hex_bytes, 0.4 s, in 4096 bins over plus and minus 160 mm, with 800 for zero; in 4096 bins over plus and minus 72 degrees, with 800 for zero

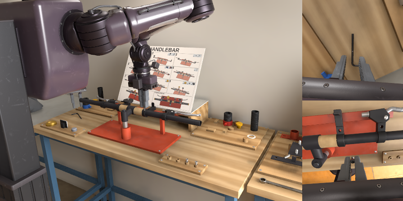R -48 380 1084, 1 100 0, 83 -1 -56, 8. L -423 493 1443, 3 100 -8, -93 0 -37, 27. Base. Camera 545, -2 32 95, 100 5 0

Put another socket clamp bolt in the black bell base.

9B83757978008037FFFF27FC804801800800800C20800800800
